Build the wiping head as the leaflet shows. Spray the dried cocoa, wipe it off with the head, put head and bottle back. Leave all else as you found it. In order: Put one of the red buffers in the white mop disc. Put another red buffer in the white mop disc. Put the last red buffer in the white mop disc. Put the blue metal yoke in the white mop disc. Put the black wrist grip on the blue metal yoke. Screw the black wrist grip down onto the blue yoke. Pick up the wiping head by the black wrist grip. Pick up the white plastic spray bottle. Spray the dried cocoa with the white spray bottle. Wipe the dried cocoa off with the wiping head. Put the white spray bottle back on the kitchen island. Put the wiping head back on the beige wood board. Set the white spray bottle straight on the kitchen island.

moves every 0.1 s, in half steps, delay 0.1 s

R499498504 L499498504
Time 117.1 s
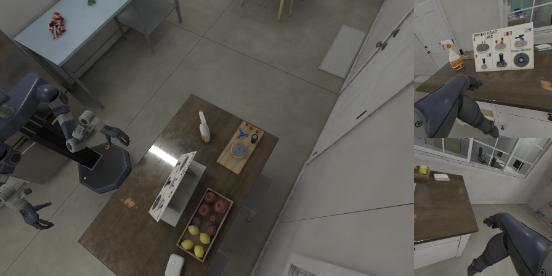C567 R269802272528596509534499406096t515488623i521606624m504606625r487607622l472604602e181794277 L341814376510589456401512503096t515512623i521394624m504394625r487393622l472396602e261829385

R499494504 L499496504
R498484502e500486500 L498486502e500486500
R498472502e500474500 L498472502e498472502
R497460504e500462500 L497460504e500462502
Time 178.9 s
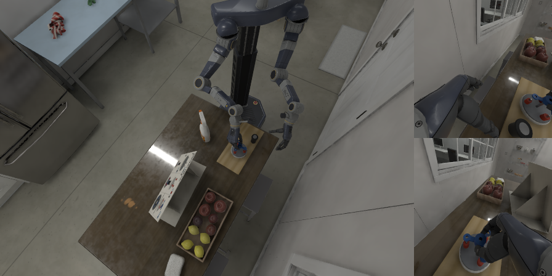C567 R533832377535590476450497414014t516527624i515567626m506544565r490542557l478541552e475793472 L586824382439579492470486594096t515512623i521394624m504394625r487393622l472396602e601799487

R502508502
R502508502
R501508504
R501508504
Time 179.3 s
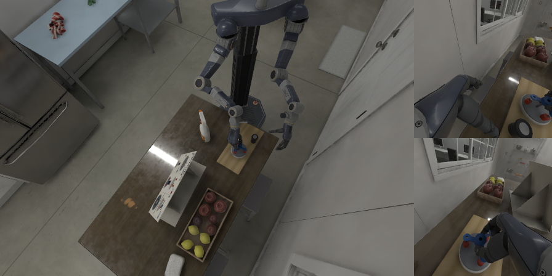C567 R533834377535590476450497414014t516527624i515567626m506544565r490542557l478541552e476794473 L586824382439579492470486594096t515512623i521394624m504394625r487393622l472396602e601799487

R500508502
R502508502
R502508502
R502508502
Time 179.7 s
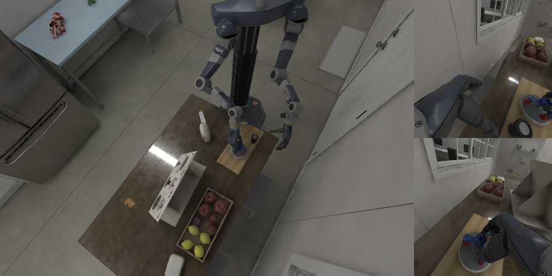C567 R533836377535590476450497414014t516527624i515567626m506544565r490542557l478541552e476795473 L586824382439579492470486594096t515512623i521394624m504394625r487393622l472396602e601799487

R501508504e501496496
R501508504
R502508502
R502508502
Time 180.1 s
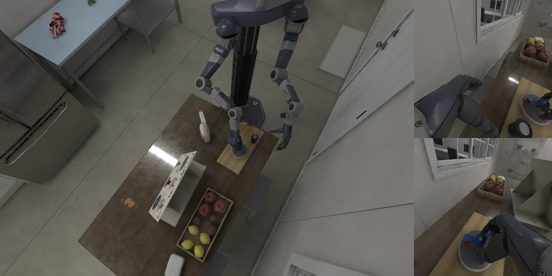C567 R533839377535590476450497414014t516527624i515567626m506544565r490542557l478541552e477795473 L586824382439579492470486594096t515512623i521394624m504394625r487393622l472396602e601799487

R502504502
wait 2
R502500502t500503499i500497499
Rt500499500i500499500
Rt500498500i500502500
Rt500497500i500503500
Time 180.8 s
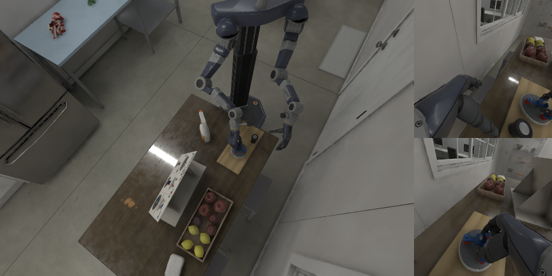C567 R533840377535590476450497414016t516525624i515568626m506544565r490542557l478541552e477796473 L586824382439579492470486594096t515512623i521394624m504394625r487393622l472396602e601799487

Rt500496500i500504500
Rt500493500i500508500m500500502r500500502l500500502
Rt500494500i500509500m500499505
Ri500506500m500500506r500498506l501498505
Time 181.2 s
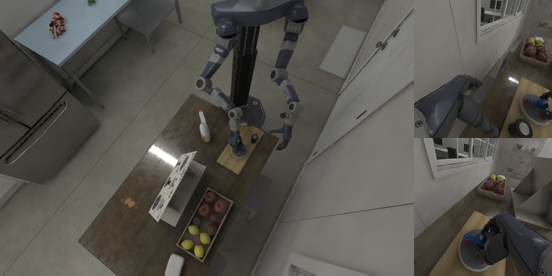C567 R533840377535590476450497414026t516519624i515576625m506544567r490542559l478541553e477796473 L586824382439579492470486594096t515512623i521394624m504394625r487393622l472396602e601799487

Ri500501500m500500506r500499504
Rm500500504r500500504l500500503
Rm500500503r500500502l500500502
Rr500500502l500500502
R501480504500498500500
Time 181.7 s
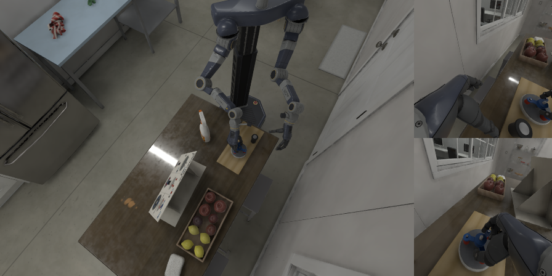C567 R533840377535590476450497414028t515517624i515577625m506543574r490541564l478540558e477796473 L586824382439579492470486594096t515512623i521394624m504394625r487393622l472396602e601799487

R503452505r500500502
R520438513503486508500r500499501
R547444527505466521500r500499501e491454460
R566462537508454529500e498448453
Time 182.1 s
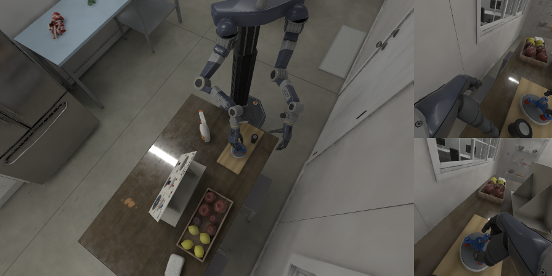C567 R536830379533592480457496410028t515517624i515577625m506544574r490541566l479539559e475790469 L586824382439579492470486594096t515512623i521394624m504394625r487393622l472396602e601799487

R573482542508450531500e510454453
R573494542508450531500e520460456
R566498537508454527500e526466459
R554500534507462523500e527472465
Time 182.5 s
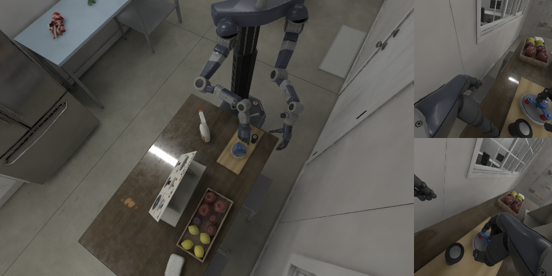C567 R550827388514599495495495400028t515517624i515577625m506544574r490540566l479539559e478781460 L586824382439579492470486594096t515512623i521394624m504394625r487393622l472396602e601799487

R545506528505468521500e526478471
R535512521504476515500e523486479
R522518515503486508500
R511516510499492504500
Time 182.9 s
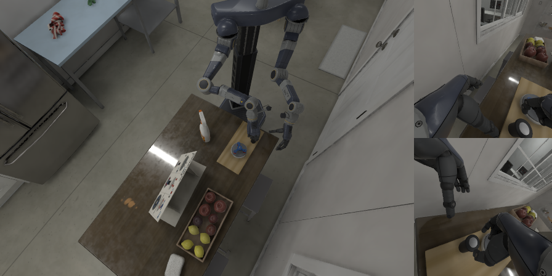C567 R559829393501600500517500401028t515517624i515577625m506544574r490540566l479539559e483778455 L586824382439579492470486594096t515512623i521394624m504394625r487393622l472396602e601799487

R505508505
R502502502500500500500
hold
R500498502
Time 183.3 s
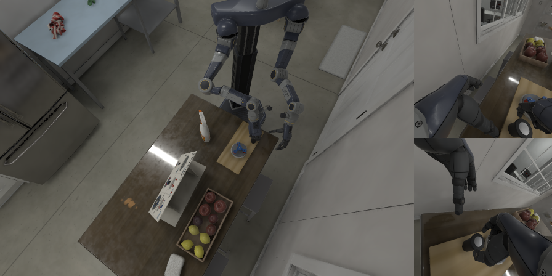C567 R559831394500600500519500402028t515517624i515577625m506544574r490540566l479539559e483778455 L586824382439579492470486594096t515512623i521394624m504394625r487393622l472396602e601799487

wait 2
R502518502t500493500i500506500
R500536502498502500500
R500538502
R500530502
